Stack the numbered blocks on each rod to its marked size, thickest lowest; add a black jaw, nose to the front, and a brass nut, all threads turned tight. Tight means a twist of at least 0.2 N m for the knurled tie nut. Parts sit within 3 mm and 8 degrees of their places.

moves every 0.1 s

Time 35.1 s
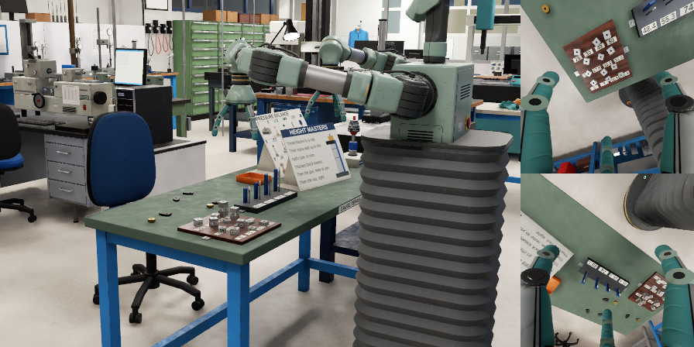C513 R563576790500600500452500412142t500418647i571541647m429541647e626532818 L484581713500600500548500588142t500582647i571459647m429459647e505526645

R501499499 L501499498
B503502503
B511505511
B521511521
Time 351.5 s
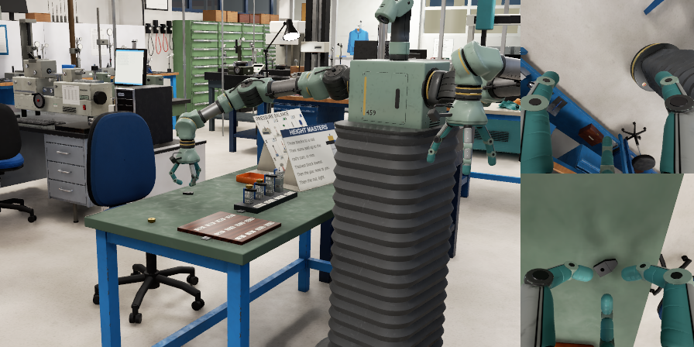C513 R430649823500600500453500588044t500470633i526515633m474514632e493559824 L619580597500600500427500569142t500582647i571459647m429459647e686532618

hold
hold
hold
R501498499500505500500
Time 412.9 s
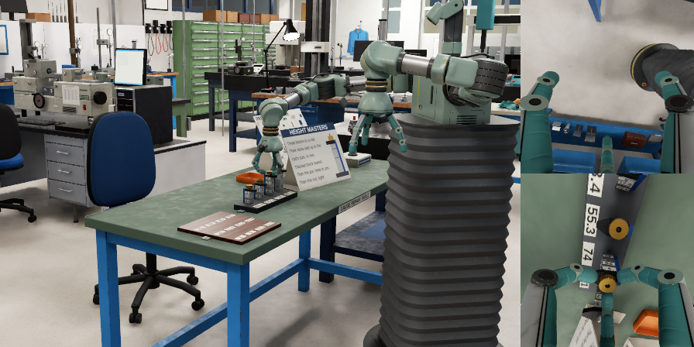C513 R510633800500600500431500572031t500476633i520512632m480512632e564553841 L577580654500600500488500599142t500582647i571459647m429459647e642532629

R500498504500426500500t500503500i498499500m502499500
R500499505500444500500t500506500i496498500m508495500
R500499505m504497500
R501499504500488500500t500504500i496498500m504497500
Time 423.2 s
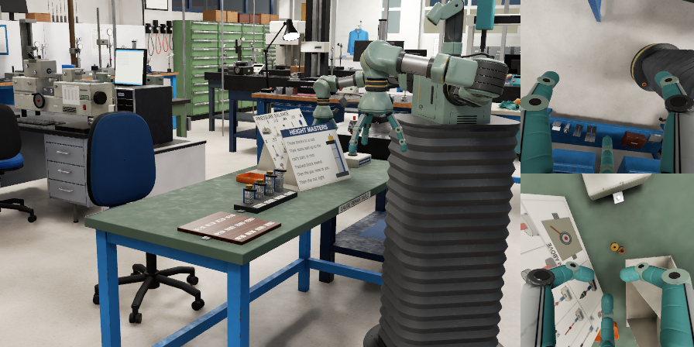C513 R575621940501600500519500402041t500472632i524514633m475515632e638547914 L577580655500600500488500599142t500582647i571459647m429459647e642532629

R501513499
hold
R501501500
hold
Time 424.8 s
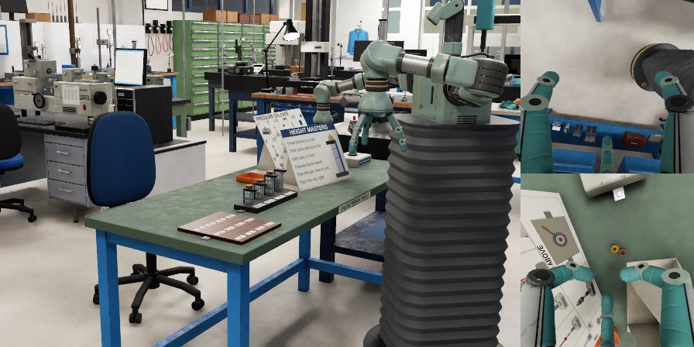C513 R575625940500600500519500402041t500472632i524514633m475515632e638547914 L577580655500600500488500599142t500582647i571459647m429459647e642532629

R505532496
R505537495
R506539495
R506538494
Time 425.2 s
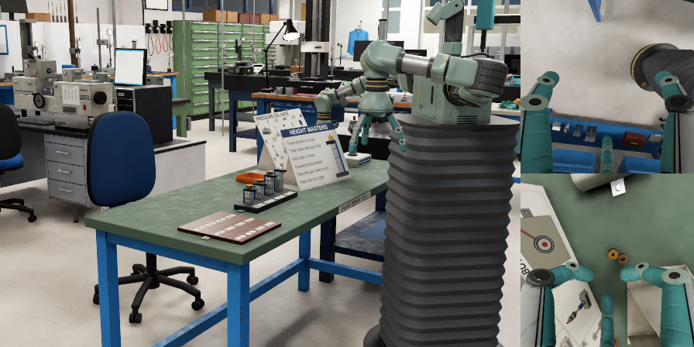C513 R576638938501600500519500402041t500472632i524514633m475515632e635549913 L577580655500600500488500599142t500582647i571459647m429459647e642532629

R506534495
R505527496
R504520497
R503511498
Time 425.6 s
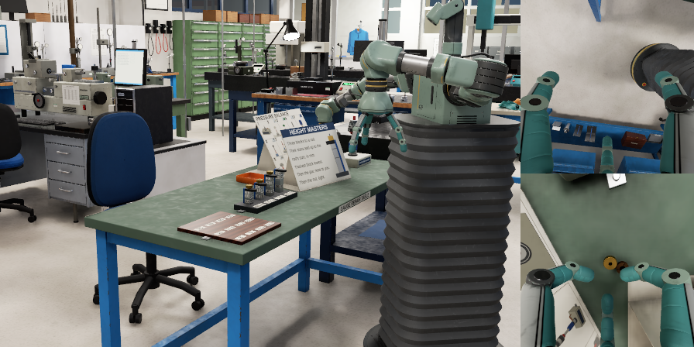C513 R578648937501600500519500402041t500472632i524514633m475515632e632551912 L577580655500600500488500599142t500582647i571459647m429459647e642532629

hold
hold
R501499499
hold
hold
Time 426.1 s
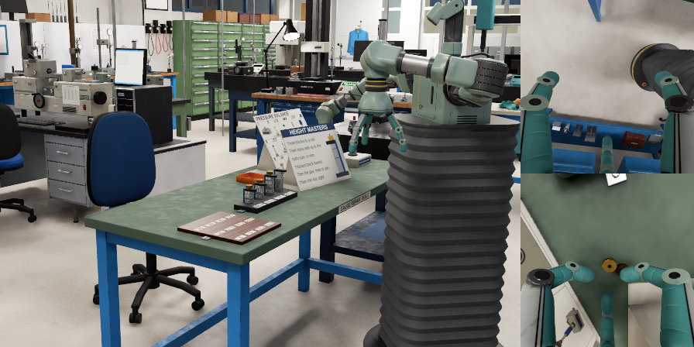C513 R578649937500600500519500402041t500472632i524514633m475515632e632552912 L577580655500600500488500599142t500582647i571459647m429459647e642532629

R505504500
R508510501
R509517502
R507520501
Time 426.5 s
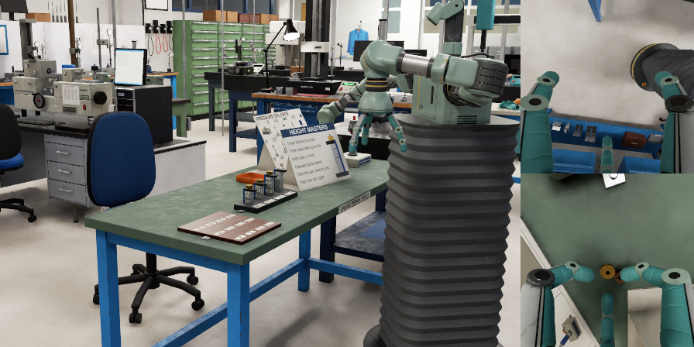C513 R579653937500600500519500402041t500472632i524514633m475515632e631552912 L577580655500600500488500599142t500582647i571459647m429459647e642532629

R504520501
R502516500
R501510499
hold
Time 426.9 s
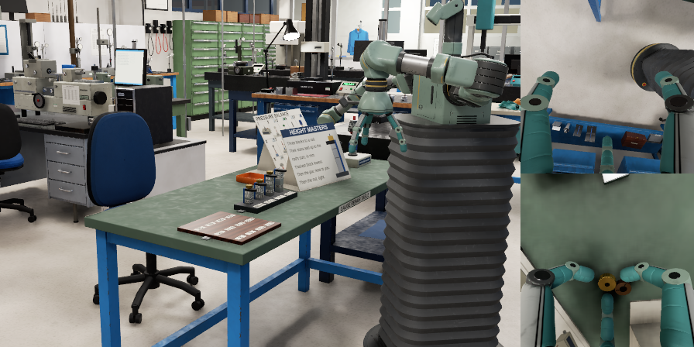C513 R580658937500600500519500402041t500472632i524514633m475515632e628555911 L577580655500600500488500599142t500582647i571459647m429459647e642532629

hold
Rt500504500i496498500m503498500
R501499500t500505500m504498500
Ri496498500m504498500
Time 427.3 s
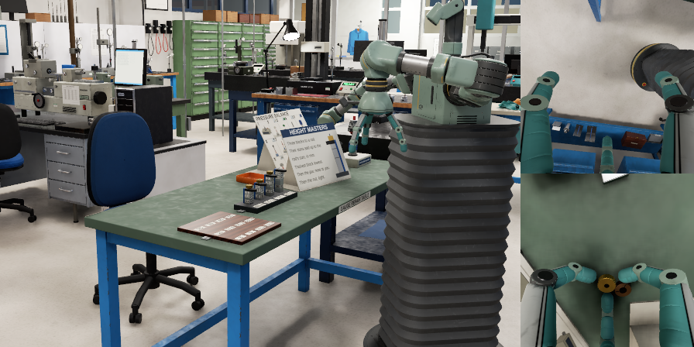C513 R580659937500600500519500402034t500476632i521512633m478513632e628555911 L577580655500600500488500599142t500582647i571459647m429459647e642532629

Rt500503500i496498500m504498500
Rt500502500i496498500m504497500
Rt500503500i496497500m504497500
Rt500503500i496497500m504497500
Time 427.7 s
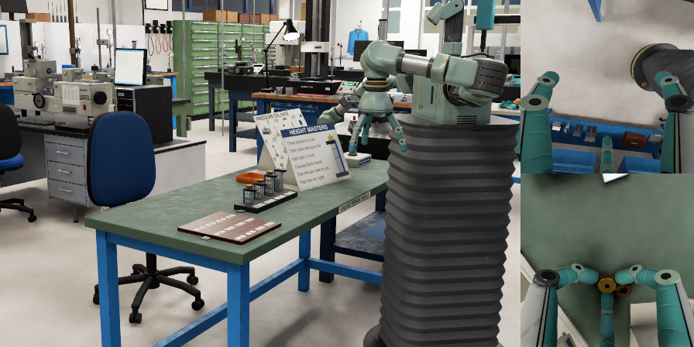C513 R580659937500600500519500402025t500479632i517510633m482510632e628555911 L577580655500600500488500599142t500582647i571459647m429459647e642532629

Rt500503500i496497500m504498500
Rt500503500i495498500m504498500
Rt500499500i499500499m501500500
Rt500501499i496498497m503498498
Rt500502498i495497496m505497497
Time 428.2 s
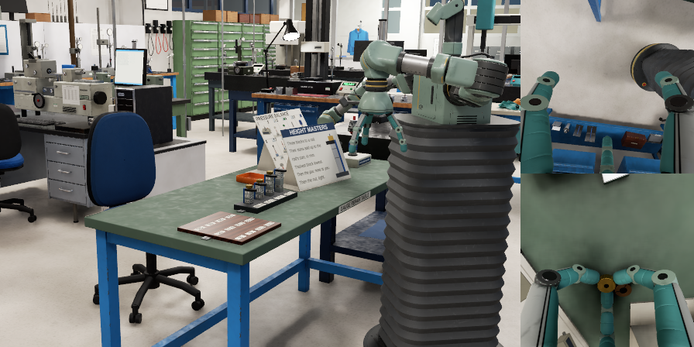C513 R580659937500600500519500402022t500480633i516509633m484509633e628555911 L577580655500600500488500599142t500582647i571459647m429459647e642532629

hold
Rt500504498
hold
Rt500503499
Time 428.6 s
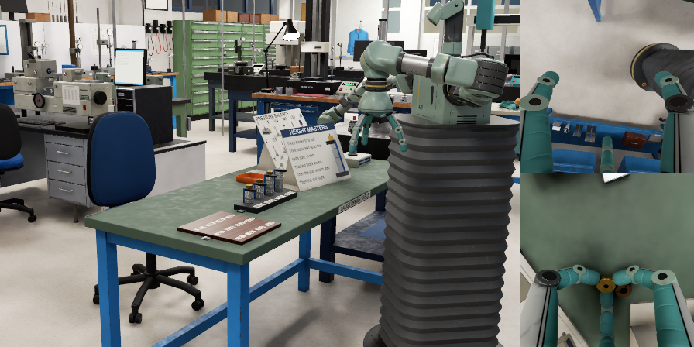C513 R580659937500600500519500402020t500480632i515508632m484508632e628555911 L577580655500600500488500599142t500582647i571459647m429459647e642532629

hold
hold
R501491499
R501482499
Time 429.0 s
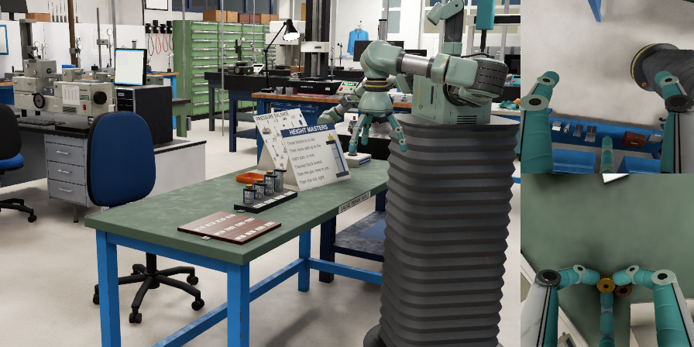C513 R580659937500600500519500402020t500480632i515508632m484508632e628555911 L577580655500600500488500599142t500582647i571459647m429459647e642532629

R501473500
R501466501
R500457502
R500447504
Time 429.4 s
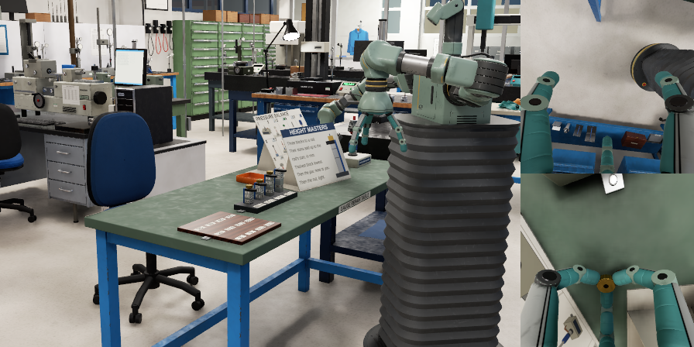C513 R580649938500600500519500402020t500480632i515508632m484508632e633551913 L577580655500600500488500599142t500582647i571459647m429459647e642532629

R499437505
R500430505
R500427505
R501426505
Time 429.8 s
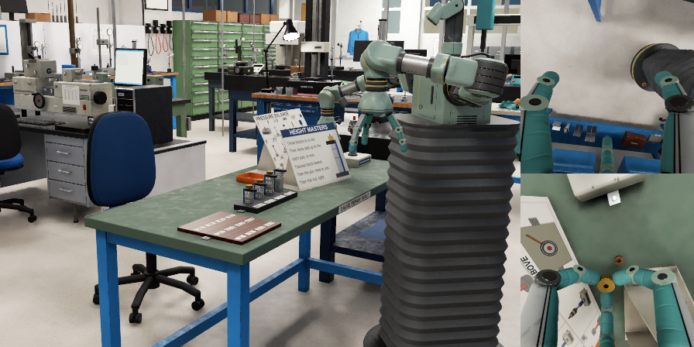C513 R579629939500600500519500402020t500480632i515508632m484508632e641546914 L577580655500600500488500599142t500582647i571459647m429459647e642532629

R501430504
R501435504
R500439502
R500441500500499500500
